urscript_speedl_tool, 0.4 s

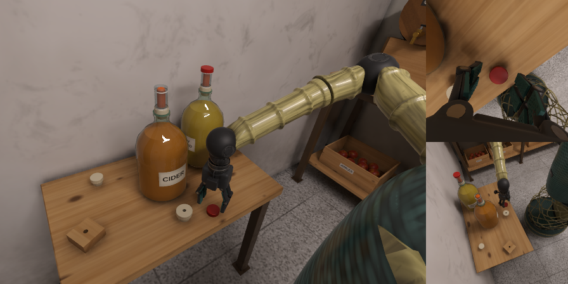R 62 603 532, 0 100 0, 93 0 -37, 68. Camera 656, 6 57 82, 99 -10 0

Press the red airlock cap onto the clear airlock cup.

speedl(in_tool([-0.001, 0.002, 0.015, 0.00, 0.00, 0.00]), a=5)
rq_move(99)
